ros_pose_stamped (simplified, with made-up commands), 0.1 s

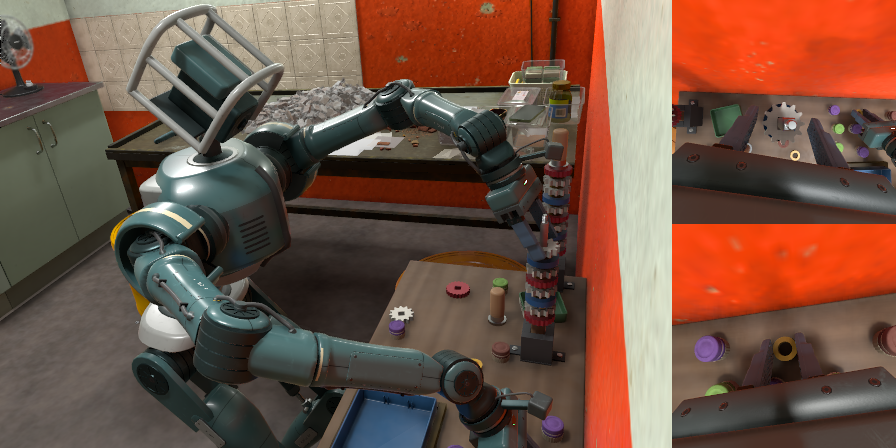R 668 -269 17, 58 6 -81, 9 -100 -1, 29. L 638 9 239, 49 -10 -86, -18 -98 1, 64. Base. Camera 675 -863 741, -38 80 -46, 92 37 -12
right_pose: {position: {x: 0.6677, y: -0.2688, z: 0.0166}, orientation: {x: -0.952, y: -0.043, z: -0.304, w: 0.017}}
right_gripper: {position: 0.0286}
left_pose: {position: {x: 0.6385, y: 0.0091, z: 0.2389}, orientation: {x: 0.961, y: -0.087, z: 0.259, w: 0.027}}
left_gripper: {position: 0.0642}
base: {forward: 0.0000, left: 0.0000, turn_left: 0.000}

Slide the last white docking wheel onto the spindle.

right_pose: {position: {x: 0.6677, y: -0.2678, z: 0.0346}, orientation: {x: -0.952, y: -0.042, z: -0.304, w: 0.017}}
right_gripper: {position: 0.0227}
left_pose: {position: {x: 0.6155, y: 0.0142, z: 0.2419}, orientation: {x: 0.962, y: -0.087, z: 0.259, w: 0.027}}
base: {forward: -0.0001, left: -0.0001, turn_left: 0.000}
